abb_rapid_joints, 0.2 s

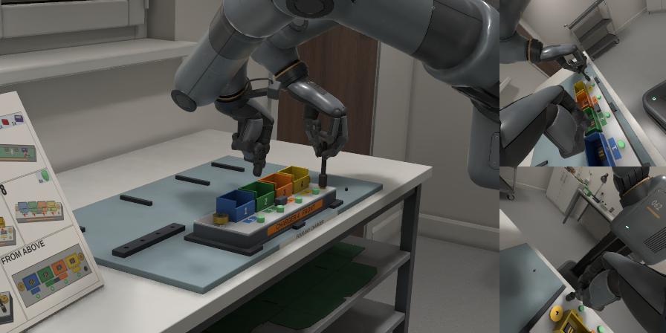R joints 102 48 -94 101 137 -94 -124, 441 -85 116, 0 0 -100, -99 -17 0, 0, tips 17 42 122, 24 53 123, 6 55 123, -13 41 62. L joints 110 78 -127 110 -28 39 103, 477 119 121, 0 0 -100, -9 100 0, 0, tips 24 -44 81, 23 -47 124, 6 -44 75, -13 -40 67. Torso joints 516. Base. Camera -139 1297 476, 45 -85 -26, -88 -48 4
T_ROB_R: MoveAbsJ [101.6,48.4,-94.2,101.1,137.4,-94.5,-124.5], vmax, fine, tool0;
T_ROB_R: g_MoveTo 0.0;
T_ROB_R: Set_thumb [16.9,41.6,121.9];
T_ROB_R: Set_index [24.0,52.7,123.3];
T_ROB_R: Set_middle [5.6,55.3,123.0];
T_ROB_R: Set_ring [-13.2,40.6,62.1];
T_ROB_L: MoveAbsJ [110.3,78.0,-126.8,109.6,-28.0,38.9,102.7], vmax, fine, tool0;
T_ROB_L: g_MoveTo 0.0;
T_ROB_L: Set_thumb [23.9,-44.0,80.6];
T_ROB_L: Set_index [23.5,-47.1,123.8];
T_ROB_L: Set_middle [5.6,-44.1,75.1];
T_ROB_L: Set_ring [-13.1,-39.9,67.2];
Set_torso [516.0];
Set_base [0.0,0.0,0.0];

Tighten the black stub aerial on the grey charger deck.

T_ROB_R: MoveAbsJ [102.2,56.4,-96.7,104.1,144.2,-81.3,-106.2], vmax, fine, tool0;
T_ROB_R: Set_thumb [18.9,54.6,116.9];
T_ROB_R: Set_index [24.0,46.7,121.3];
T_ROB_R: Set_middle [5.6,49.3,120.0];
T_ROB_R: Set_ring [-13.2,40.6,59.1];
T_ROB_L: MoveAbsJ [110.3,78.1,-126.9,109.7,-28.1,38.9,102.7], vmax, fine, tool0;
T_ROB_L: Set_thumb [24.0,-44.3,80.0];
T_ROB_L: Set_index [23.7,-47.1,124.0];
T_ROB_L: Set_middle [5.6,-44.1,75.0];
T_ROB_L: Set_ring [-13.3,-39.6,67.6];
